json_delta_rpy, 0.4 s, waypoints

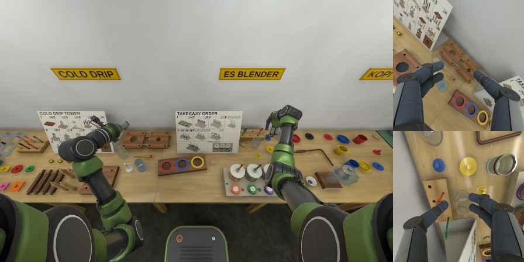R 687 -466 156, -2 1 -100, -100 2 2, 38, tips 0 -28 146, 12 27 147, -12 27 147. L 525 363 364, 63 25 -74, 59 -77 25, 55, tips 0 37 145, 12 -35 147, -12 -35 147. Base. Head 0 52. Camera 110 -1 896, 62 0 -79, 0 -100 0

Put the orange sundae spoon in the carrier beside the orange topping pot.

{"right": {"position": {"x": 54.1, "y": 15.6, "z": 11.3}, "rotation": {"roll": -0.6, "pitch": -1.0, "yaw": 0.6}, "thumb": {"thumb_x": 0.0, "thumb_y": -0.1, "thumb_z": 0.0}, "index": {"index_x": 0.0, "index_y": 0.9, "index_z": -0.1}, "middle": {"middle_x": 0.0, "middle_y": 0.4, "middle_z": -0.1}}, "left": {"position": {"x": -0.2, "y": 0.2, "z": 0.0}, "grip": 0.44, "thumb": {"thumb_x": 0.0, "thumb_y": 0.2, "thumb_z": 0.0}, "index": {"index_x": 0.0, "index_y": -0.4, "index_z": 0.0}, "middle": {"middle_x": 0.0, "middle_y": -0.4, "middle_z": 0.0}}}
